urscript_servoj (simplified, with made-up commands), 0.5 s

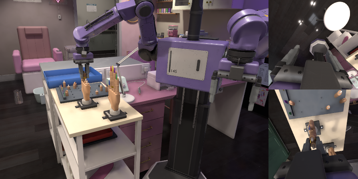R joints 148 -13 -53 115 59 -71 73, 370 -475 171, 1 0 -100, -86 51 0, 21. L joints 151 36 34 96 -16 -95 60, 504 248 244, 0 0 -100, 0 -100 0, 94. Torso joints 734. Base. Camera 1115 268 475, -81 -47 -35, -51 86 2
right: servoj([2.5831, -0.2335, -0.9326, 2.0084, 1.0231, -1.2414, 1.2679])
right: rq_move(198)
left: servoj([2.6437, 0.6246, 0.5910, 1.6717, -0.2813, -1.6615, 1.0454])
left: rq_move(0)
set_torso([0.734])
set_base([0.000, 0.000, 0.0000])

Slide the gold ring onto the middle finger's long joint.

right: servoj([2.5737, -0.2259, -0.9255, 2.0135, 1.0254, -1.2202, 1.2544])
right: rq_move(157)
set_base([0.000, 0.000, -0.0001])
